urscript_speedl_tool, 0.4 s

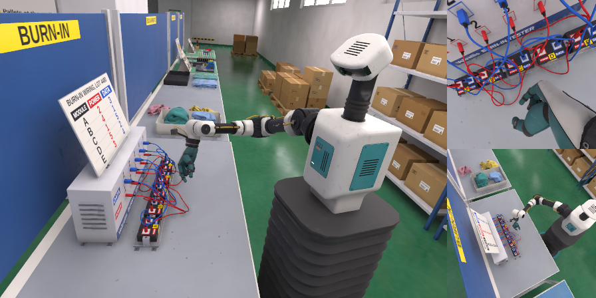R -106 643 995, 28 57 -77, -55 76 35, 17, tips 16 24 124, 15 70 125, 6 43 74, -10 40 66, -21 39 59. Base. Camera 1619, 3 44 90, 100 -8 0

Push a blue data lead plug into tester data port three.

speedl(in_tool([-0.029, -0.042, 0.059, -0.16, -0.76, -0.51]), a=5)
rq_move(209)
set_thumb([0.000, 0.000, 0.000])
set_index([0.000, 0.000, 0.000])
set_middle([0.000, 0.000, 0.000])
set_ring([0.000, 0.000, 0.000])
set_little([0.000, 0.000, 0.000])
set_base([0.000, 0.000, 0.000])
